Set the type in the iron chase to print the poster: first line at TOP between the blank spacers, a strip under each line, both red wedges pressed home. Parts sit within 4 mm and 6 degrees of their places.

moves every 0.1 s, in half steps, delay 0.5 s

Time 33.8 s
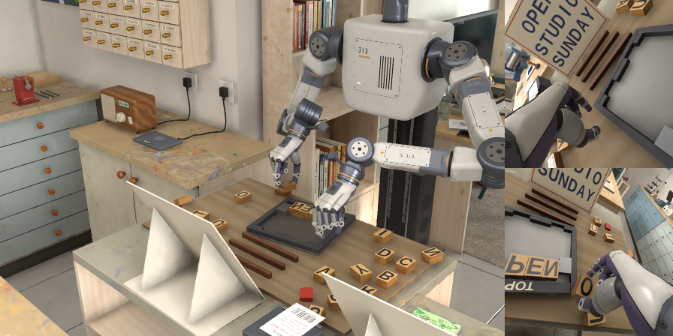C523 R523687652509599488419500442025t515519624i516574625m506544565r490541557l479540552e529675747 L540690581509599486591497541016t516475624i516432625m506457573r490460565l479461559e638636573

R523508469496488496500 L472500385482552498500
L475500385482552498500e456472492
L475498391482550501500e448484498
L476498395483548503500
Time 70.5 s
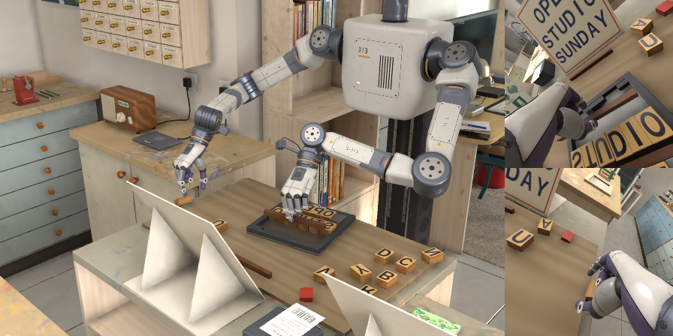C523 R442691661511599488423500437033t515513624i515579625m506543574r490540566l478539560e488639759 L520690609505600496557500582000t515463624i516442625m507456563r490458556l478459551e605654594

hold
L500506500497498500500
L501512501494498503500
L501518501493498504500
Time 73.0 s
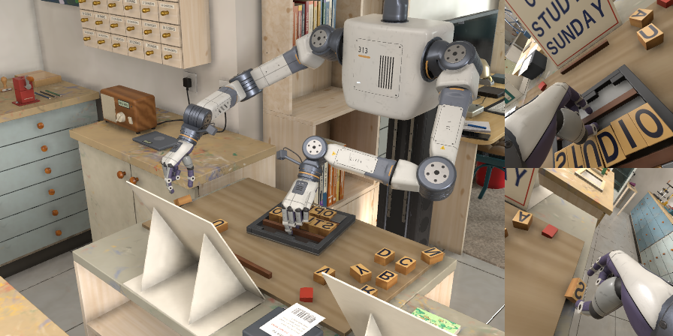C523 R437691664509599488421500438033t515513624i515579625m506543574r490540566l478539560e488638759 L520698609507599510555487582012t515472624i515434625m507456566r490458559l478459554e607656595

L514498517m500500502r500500502l500500501e507490485
L518500527m500500502e513496487
L519500529
R501500499t500506500i499494500 L518502527l501501501
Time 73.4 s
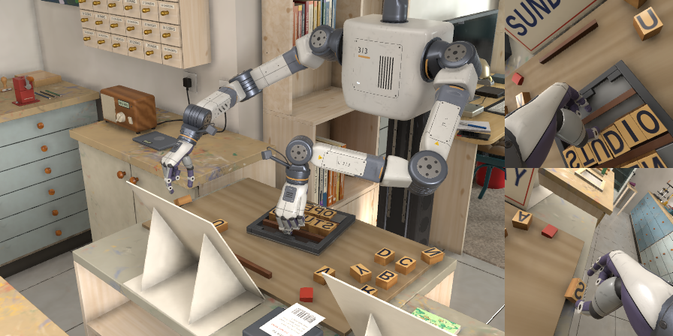C523 R437691664509599488421500438033t515513624i515579625m506543574r490540566l478539560e488638759 L520696609527587540550452572019t515477624i515430625m506456571r490459564l478460557e601652594

R506500489t500512500i499488500 L513502516m500500501
R515498472t500512500i500488500 L506500509
R533498437503498503500t500510500i500495500 L497500497
R554498400504496504500t500503500i500496500 L494500491i500501500
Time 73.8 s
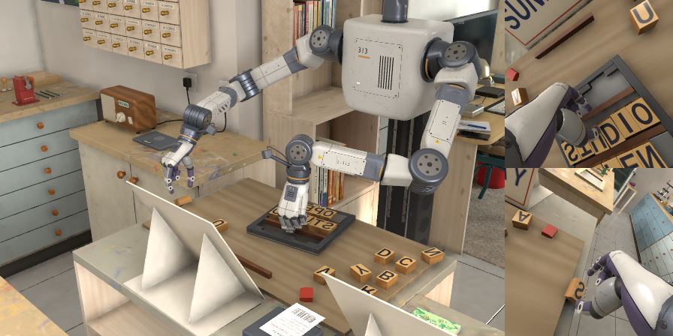C523 R437691664509599488421500438033t515513624i515579625m506543574r490540566l478539560e488638759 L522696613528587541549450572020t515477624i515429625m506456573r490460566l478460559e602652593

R568500372504494504500t500503500 L494496491
R574500361506494503500t501502499i501495499e502540381 L497490494
R576500357507494504500t500501500i500499500e507532370 L500470497
R576498360506494506500t501504499i501494499r500500499l500500499e515524366 L500454497500504500500t500507500i500494500
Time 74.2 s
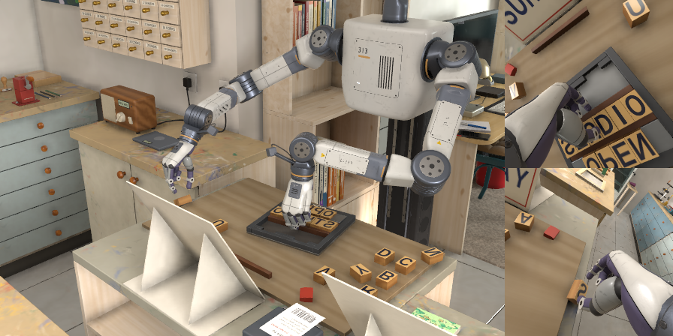C523 R439691660509599488421500438017t515524624i515568625m507543574r490540566l478539560e488641755 L525696616528587541549450572020t515477624i515428625m506456574r490460566l479461560e603653593

R577498358504494504500t501509498i501490498m500500497r500500497l501500497e525518365 L504456490497512500500t500509500i500491500
R577500358504496504500t500500501i500501500m499500500r499500500l501500500e530508362 L513470479493524501500
R576500360506496506500t499497501i499505501m500500501r500500501 L525486459487546501500
R577500358504494507500m500500502r500500502 L533494442482566504500
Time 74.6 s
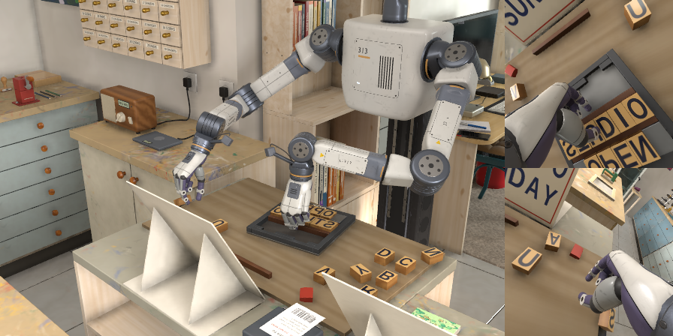C523 R452691635507599492424500435011t515528624i515565625m507543574r490540566l478539560e488649732 L524695615528587541549450572020t515477624i515429625m506456574r490460566l479461560e602652592

R577500361503494506500l500500501 L541498430479580507500
R573500368503494506500t500499500 L548498426477586511500
R558500396504496504500 L552498424479590515500
R538502430 L553500426480590517500
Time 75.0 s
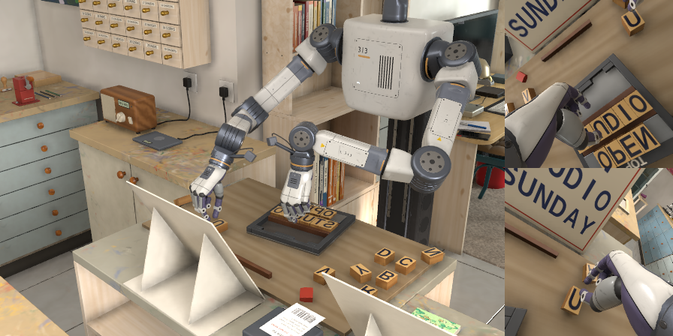C523 R467691607504600496426501432005t516532624i516561624m506543573r490540565l479539558e494651704 L525687612532588534557453567032t515485624i515421625m506456574r490460566l479461560e604647588

R517504466 L553500423483590520500
R506502489499500501500 L553500423487588521500e621452469
L552498424491584523500e613446476
L549500427494580523500e596444484
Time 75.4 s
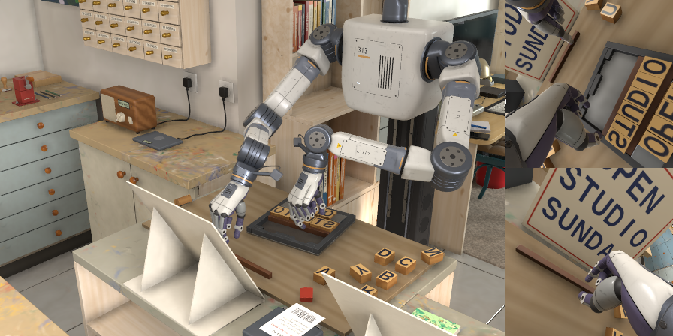C523 R481691580501600500429500429010t515529624i515565625m506543574r490540566l479539560e505646678 L534687596537593500588465532033t515486624i515420625m506456574r490460566l479461560e619641578

L546500430497574523500
L543500430500570520500
L541500433503566520500
L536500437504564518500
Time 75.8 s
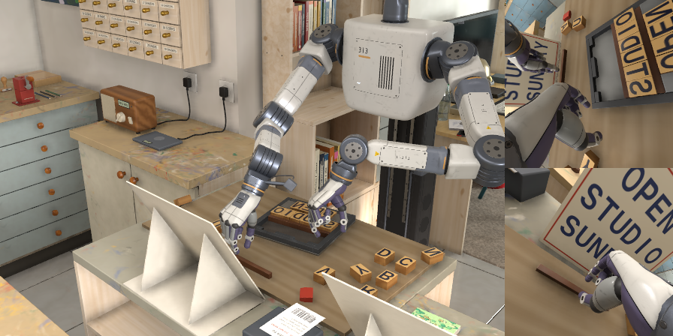C523 R485692573500600500429500429010t515529624i515565625m506543574r490540566l479539560e509644674 L544687580515595473595478477033t515486624i515420625m506456574r490460566l479461560e642632571

L535502441504562518500
L525508459504546513500
L512514478503526509500
L504520493
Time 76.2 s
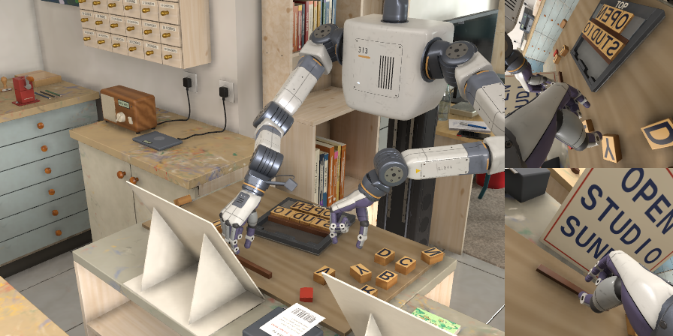C523 R485692573499600500429500429010t515529624i515565625m506543574r490540566l479539560e509644674 L552687566487595471574490434033t515486624i515420625m506456574r490460566l479461560e654625571

L501522499
L500514500
L500506500
hold
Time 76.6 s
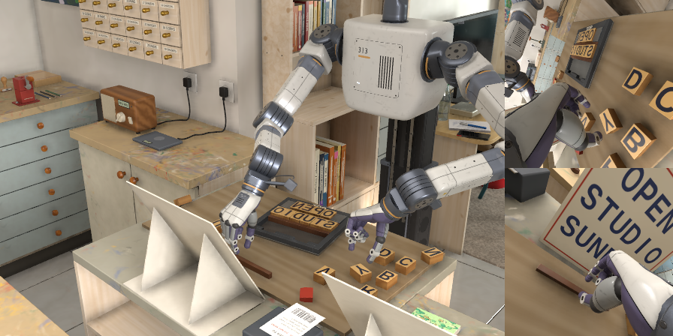C523 R485692573499600500429500429010t515529624i515565625m506543574r490540566l479539560e508644674 L557688556468593482547499412033t515486624i515420625m506456574r490460566l479461560e654627571

hold
hold
R500506500
R500514500
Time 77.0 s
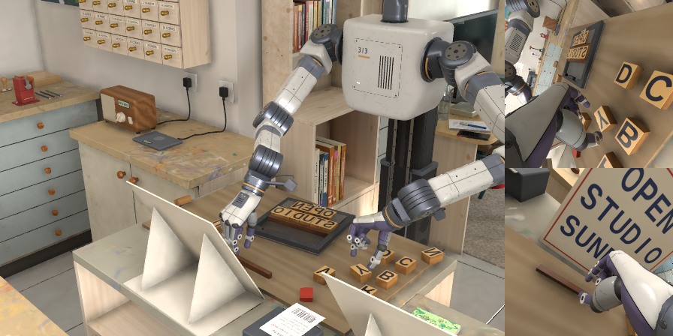C523 R485692573500600500429500429010t515529624i515565625m506543574r490540566l479539560e508644674 L557691555466593483545500410033t515486624i515420625m506456574r490460566l479461560e654629572

R500530500499498499500
R500540500
R499536501
R500524500500500500500t500505500i500495500
hold
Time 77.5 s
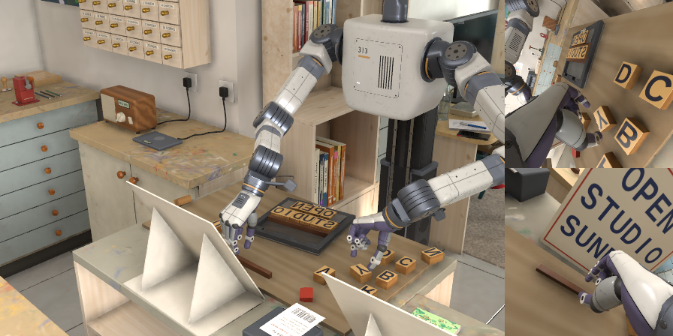C523 R485693573500600500429500429010t515529624i515565625m506543574r490540566l479539560e509644674 L557691555467593483545500411033t515486624i515420625m506456574r490460566l479461560e654629572

R500506500t500505500i501495500
R500502500t500504500i501495500
Rt500504500i501495500
Rt500500499i500499500
